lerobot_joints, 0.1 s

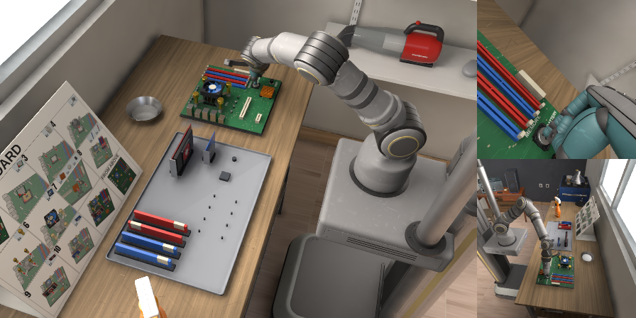R joints -17 45 -51 102 -3 31 74, 459 -266 32, 2 -1 -100, 1 -100 1, 0, tips 17 37 68, 15 37 104, 5 37 62. Torso joints 490. Base. Camera 207 797 926, 18 -63 -76, -95 -31 3
{"j1.pos": -17.4, "j2.pos": 45.3, "j3.pos": -50.6, "j4.pos": 101.8, "j5.pos": -3.0, "j6.pos": 30.8, "j7.pos": 73.6, "grip.pos": 0, "thumb_x.pos": 17.3, "thumb_y.pos": 36.7, "thumb_z.pos": 67.8, "index_x.pos": 15.0, "index_y.pos": 37.3, "index_z.pos": 103.6, "middle_x.pos": 5.2, "middle_y.pos": 36.9, "middle_z.pos": 62.3, "t1.pos": 490.1, "forward.pos": 0.0, "left.pos": 0.0, "turn_left.pos": 0.0}

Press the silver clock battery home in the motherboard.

{"j1.pos": -17.8, "j2.pos": 43.7, "j3.pos": -51.4, "j4.pos": 101.9, "j5.pos": -3.5, "j6.pos": 31.9, "j7.pos": 72.9, "grip.pos": 0, "thumb_x.pos": 17.3, "thumb_y.pos": 37.2, "thumb_z.pos": 67.9, "index_x.pos": 14.1, "index_y.pos": 43.5, "index_z.pos": 105.3, "middle_x.pos": 5.2, "middle_y.pos": 36.9, "middle_z.pos": 62.2, "t1.pos": 490.2, "forward.pos": 0.0, "left.pos": -0.1, "turn_left.pos": 0.0}
